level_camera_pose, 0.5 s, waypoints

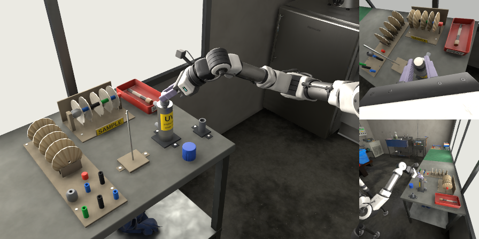R -53 603 938, -75 64 18, 24 1 97, 28. Base. Camera 1572, 0 60 80, 100 1 0
R487651485425564518524501597028 B500500500

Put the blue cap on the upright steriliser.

R489649484426564519526501597045
